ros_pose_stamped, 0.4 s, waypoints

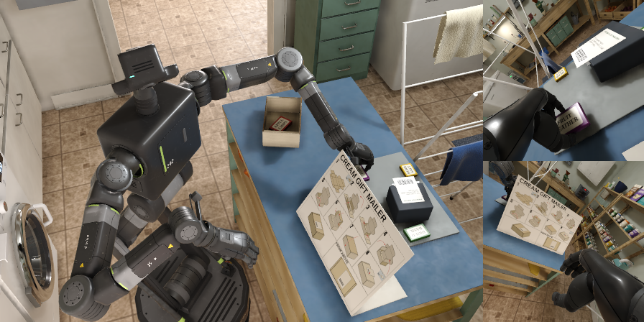R 398 -202 260, 6 9 -99, 86 49 9, 44, tips 15 18 124, 21 76 125, 4 76 126, -12 77 122, -27 79 109. L 552 424 56, 0 0 -100, -71 -71 0, 30, tips 15 -13 124, 15 -72 125, 6 -43 68, -10 -40 60, -21 -40 55. Base. Camera 791 -813 1412, -35 59 -73, 88 48 -4
right_pose: {position: {x: 0.3979, y: -0.2021, z: 0.2604}, orientation: {x: 0.500, y: 0.864, z: 0.052, w: 0.004}}
right_gripper: {position: 0.0436}
right_thumb: {thumb_x: 0.0149, thumb_y: 0.0175, thumb_z: 0.1243}
right_index: {index_x: 0.0210, index_y: 0.0764, index_z: 0.1253}
right_middle: {middle_x: 0.0043, middle_y: 0.0760, middle_z: 0.1257}
right_ring: {ring_x: -0.0123, ring_y: 0.0767, ring_z: 0.1216}
right_little: {little_x: -0.0270, little_y: 0.0791, little_z: 0.1093}
left_pose: {position: {x: 0.5523, y: 0.4243, z: 0.0560}, orientation: {x: 0.924, y: -0.382, z: -0.001, w: 0.000}}
left_gripper: {position: 0.0296}
left_thumb: {thumb_x: 0.0152, thumb_y: -0.0132, thumb_z: 0.1245}
left_index: {index_x: 0.0145, index_y: -0.0721, index_z: 0.1253}
left_middle: {middle_x: 0.0062, middle_y: -0.0433, middle_z: 0.0677}
left_ring: {ring_x: -0.0095, ring_y: -0.0398, ring_z: 0.0602}
left_little: {little_x: -0.0211, little_y: -0.0395, little_z: 0.0546}
base: {forward: 0.0000, left: 0.0000, turn_left: 0.000}

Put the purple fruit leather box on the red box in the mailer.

right_pose: {position: {x: 0.3967, y: -0.2027, z: 0.2602}, orientation: {x: 0.500, y: 0.864, z: 0.052, w: 0.005}}
right_gripper: {position: 0.0435}
right_thumb: {thumb_x: 0.0150, thumb_y: 0.0171, thumb_z: 0.1243}
right_middle: {middle_x: 0.0044, middle_y: 0.0761, middle_z: 0.1257}
right_ring: {ring_x: -0.0122, ring_y: 0.0767, ring_z: 0.1216}
right_little: {little_x: -0.0271, little_y: 0.0793, little_z: 0.1093}
left_pose: {position: {x: 0.5513, y: 0.4242, z: 0.1303}, orientation: {x: 0.924, y: -0.382, z: -0.002, w: 0.001}}
left_gripper: {position: 0.0144}
left_thumb: {thumb_x: 0.0164, thumb_y: -0.0356, thumb_z: 0.1205}
left_index: {index_x: 0.0177, index_y: -0.0493, index_z: 0.1193}
left_middle: {middle_x: 0.0062, middle_y: -0.0433, middle_z: 0.0651}
left_ring: {ring_x: -0.0095, ring_y: -0.0404, ring_z: 0.0575}
left_little: {little_x: -0.0210, little_y: -0.0402, little_z: 0.0528}
base: {forward: -0.0001, left: 0.0001, turn_left: 0.000}
